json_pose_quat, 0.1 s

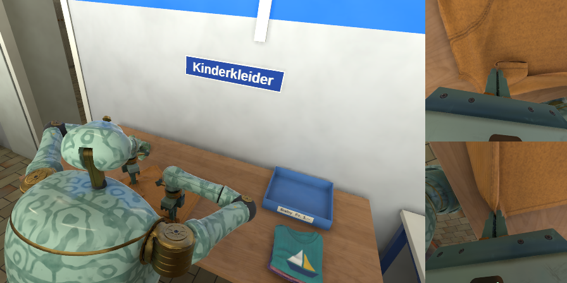R 379 -54 858, -6 0 -100, 100 0 -6, 4. L 479 240 857, 0 0 -100, -56 -83 0, 2. Base. Camera -229 -463 1665, 80 33 -51, 42 -91 6
{"right": {"position": [0.379, -0.054, 0.858], "rotation": [0.021, -0.705, -0.708, 0.019], "gripper": 0.004}, "left": {"position": [0.479, 0.240, 0.857], "rotation": [0.001, 0.956, -0.292, 0.001], "gripper": 0.002}, "base": [0.000, 0.000, 0.000]}

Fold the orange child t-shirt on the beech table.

{"right": {"position": [0.390, -0.054, 0.851], "rotation": [0.039, -0.704, -0.708, 0.038], "gripper": 0.001}, "left": {"position": [0.487, 0.242, 0.852], "rotation": [0.002, 0.964, -0.265, 0.003], "gripper": 0.001}}
